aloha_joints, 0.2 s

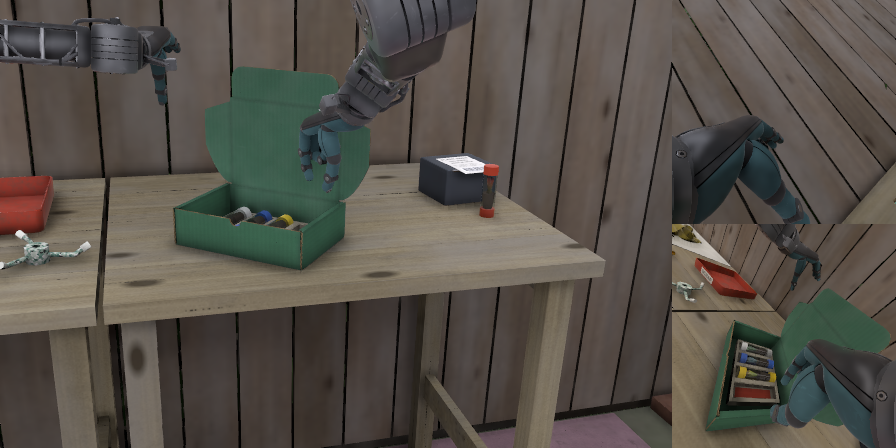R joints -50 43 -5 132 58 -40 -54, 209 -185 132, 7 10 -99, 41 90 12, 19, tips 15 23 124, 15 71 126, 6 44 74, -10 40 66. L joints -42 26 -39 133 -92 -70 92, 295 195 253, 64 29 -71, -65 -29 -70, 96, tips 15 12 123, 21 -106 124, 4 -106 125, -13 -107 122. Torso joints 560. Base. Camera -749 -751 458, 82 46 -34, 49 -87 3
[-0.733, 0.459, -0.680, 2.322, -1.610, -1.216, 1.600, 1.00, 0.015, 0.012, 0.123, 0.021, -0.106, 0.124, 0.004, -0.106, 0.125, -0.013, -0.107, 0.122, -0.866, 0.758, -0.087, 2.310, 1.004, -0.703, -0.940, 0.20, 0.015, 0.023, 0.124, 0.015, 0.071, 0.126, 0.006, 0.044, 0.074, -0.010, 0.040, 0.066, 0.560, 0.000, 0.000, 0.000]

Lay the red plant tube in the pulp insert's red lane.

[-0.732, 0.458, -0.680, 2.321, -1.611, -1.217, 1.601, 1.00, 0.015, 0.012, 0.123, 0.021, -0.106, 0.124, 0.004, -0.106, 0.125, -0.013, -0.107, 0.122, -0.904, 0.813, 0.040, 2.242, 1.296, -0.686, -0.980, 0.20, 0.015, 0.023, 0.124, 0.015, 0.071, 0.125, 0.006, 0.044, 0.074, -0.010, 0.040, 0.066, 0.561, 0.000, 0.000, 0.000]
